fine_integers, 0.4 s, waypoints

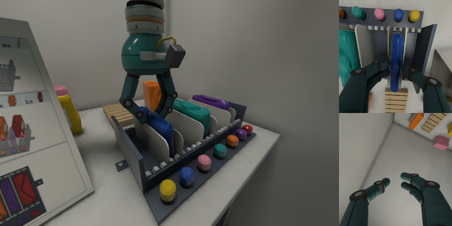R 541 -132 644, 73 46 -50, -66 65 -37, 23, tips 0 -21 145, 12 19 146, -12 20 147. L 427 11 98, 4 1 -100, -53 85 -1, 24, tips 0 21 145, 12 -19 145, -12 -20 146. Base. Head -5 24. Camera 197 -8 204, 91 -8 -41, -9 -100 0
54071,-13243,64432,-10068,18428,704,2285,0,-2056,14509,1152,1926,14613,-1151,1953,14674,42746,1141,9817,-8524,29814,-46,2369,0,2140,14507,1151,-1912,14487,-1151,-1965,14573,0,0,0,-873,4205

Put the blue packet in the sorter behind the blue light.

54101,-13250,64417,-10068,18430,706,2290,0,-2082,14517,1152,1881,14622,-1152,1927,14677,44062,2436,12225,-9557,29496,-25,4973,0,3339,14507,1152,-3837,14699,-1151,-3471,14630,-11,-10,-5,-876,4205
